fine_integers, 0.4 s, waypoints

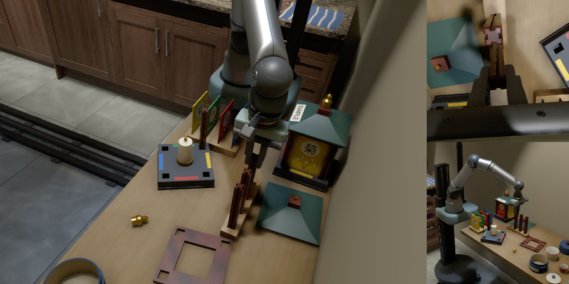R 557 217 157, 0 0 -100, 0 -100 0, 18. Camera 1120 321 686, -71 -27 -65, -41 91 8
55727,21688,15736,-31387,-76,52,1768

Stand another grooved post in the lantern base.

55766,21076,20520,-31323,-2032,36,1168
